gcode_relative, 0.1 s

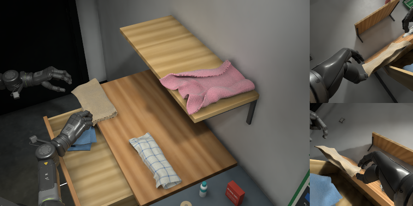R 519 37 818, 67 43 -60, 51 32 80, 20, tips 15 30 124, 24 64 125, 6 64 125, -10 40 66, -22 39 60. L 507 295 818, 75 -27 -61, -57 21 -80, 43, tips 15 -18 124, 24 -76 125, 6 -76 125, -10 -40 66, -21 -39 60. Base. Camera 348 -911 1771, 32 66 -68, 89 -45 -1

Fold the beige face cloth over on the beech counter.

T1 G91 G1 X0.0 Y0.0 Z0.0 A0.0 B0.0 C0.0 S19.8
T2 G91 G1 X-0.2 Y5.3 Z0.4 A0.1 B0.2 C-2.2 S45.0
